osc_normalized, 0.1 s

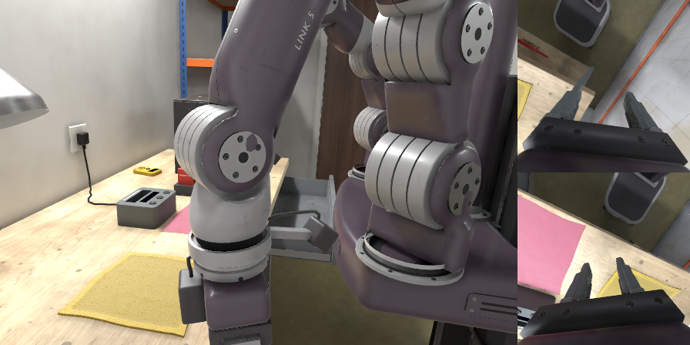R 369 -79 252, 0 -2 -100, -62 79 -1, 45. L 235 373 282, -7 -3 -100, -38 92 0, 76. Base. Camera 170 642 562, 19 -94 -27, -98 -21 4

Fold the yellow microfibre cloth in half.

[-0.003, -0.001, 0.001, 0.000, 0.000, 0.000, 0.04, -0.004, -0.001, 0.001, 0.000, 0.000, 0.000, -0.61, -0.020, 0.061, 0.032]
